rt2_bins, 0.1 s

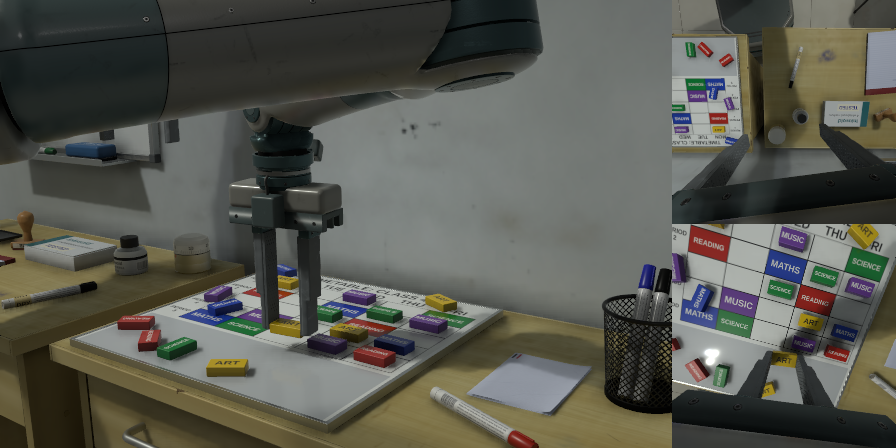R 523 -296 800, 0 0 -100, -2 -100 0, 44. L 723 106 993, 0 0 -100, 0 100 0, 128. Base. Camera -201 -762 1107, 86 47 -22, 48 -88 -3

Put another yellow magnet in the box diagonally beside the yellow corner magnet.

0 144 136 129 128 128 125 174 128 128 128 128 128 128 0 128 128 128
